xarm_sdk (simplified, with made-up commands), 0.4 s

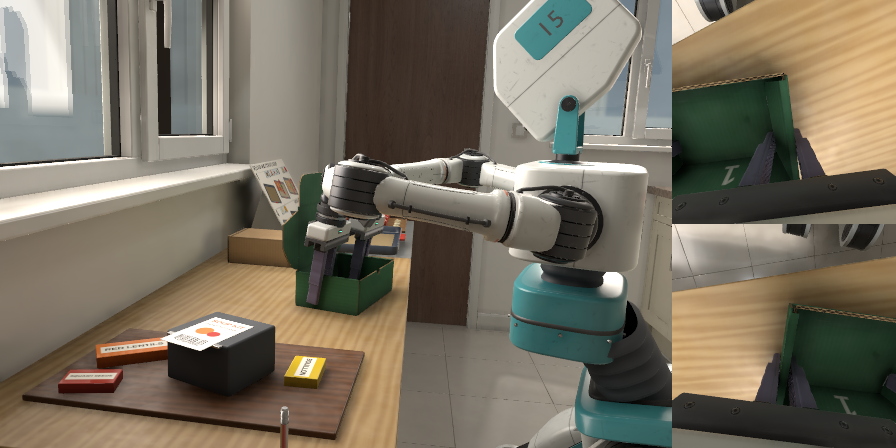R 543 -101 796, 17 1 -99, -5 100 1, 14. L 537 106 806, 16 2 -99, -6 100 1, 32. Base. Camera -40 1168 1163, 45 -88 -16, -89 -46 3
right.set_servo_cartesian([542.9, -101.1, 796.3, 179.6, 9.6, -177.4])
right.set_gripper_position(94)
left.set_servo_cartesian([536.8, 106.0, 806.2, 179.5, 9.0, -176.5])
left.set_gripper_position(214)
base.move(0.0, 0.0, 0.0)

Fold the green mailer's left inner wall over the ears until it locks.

right.set_servo_cartesian([541.6, -101.0, 783.3, 180.0, 9.0, -177.3])
right.set_gripper_position(99)
left.set_servo_cartesian([537.2, 114.7, 802.3, 179.9, 9.0, -176.6])
left.set_gripper_position(125)
base.move(-0.1, 0.0, 0.0)
